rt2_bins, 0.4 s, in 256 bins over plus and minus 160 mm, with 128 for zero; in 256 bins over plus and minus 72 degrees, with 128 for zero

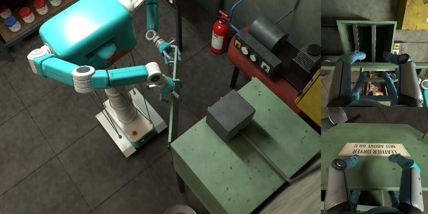R 507 143 154, 25 28 -93, -10 96 26, 85, tips 0 -50 123, 49 0 123, 0 49 123, -49 0 123. L 286 330 14, 100 1 1, -2 72 70, 58, tips 0 36 124, 35 0 123, 0 -35 123, -35 0 123. Camera 1061 -229 1479, -37 19 -91, 61 79 -8

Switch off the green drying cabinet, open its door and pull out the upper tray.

0 119 118 126 127 130 135 82 128 128 128 128 128 128 128 128 128 128 128 128 171 165 125 128 128 128 138 128 128 128 128 128 128 128 128 128 128 128 128
